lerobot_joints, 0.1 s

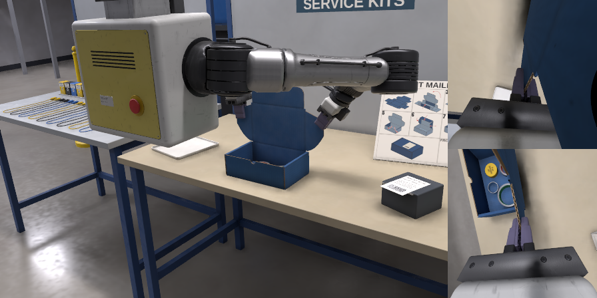R joints 82 45 -99 91 113 -52 -55, 561 -169 990, 1 57 -82, 100 -2 0, 2. L joints 88 35 -104 92 91 -69 -31, 558 160 980, 0 -11 -99, -100 -5 0, 2. Torso joints 400. Base. Camera -694 -838 1416, 71 62 -33, 64 -77 -7
{"right_j1.pos": 82.3, "right_j2.pos": 45.2, "right_j3.pos": -99.0, "right_j4.pos": 91.2, "right_j5.pos": 113.1, "right_j6.pos": -51.9, "right_j7.pos": -54.8, "right_grip.pos": 2, "left_j1.pos": 88.1, "left_j2.pos": 35.3, "left_j3.pos": -104.3, "left_j4.pos": 92.4, "left_j5.pos": 91.0, "left_j6.pos": -69.4, "left_j7.pos": -30.8, "left_grip.pos": 2, "t1.pos": 400.2, "forward.pos": 0.0, "left.pos": 0.0, "turn_left.pos": 0.0}

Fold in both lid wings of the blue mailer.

{"right_j1.pos": 83.9, "right_j2.pos": 47.9, "right_j3.pos": -101.9, "right_j4.pos": 98.2, "right_j5.pos": 105.4, "right_j6.pos": -44.4, "right_j7.pos": -40.7, "right_grip.pos": 0, "left_j1.pos": 88.2, "left_j2.pos": 36.5, "left_j3.pos": -104.7, "left_j4.pos": 96.1, "left_j5.pos": 87.8, "left_j6.pos": -68.2, "left_j7.pos": -19.1, "left_grip.pos": 0, "t1.pos": 400.2, "forward.pos": 0.0, "left.pos": 0.0, "turn_left.pos": 0.0}
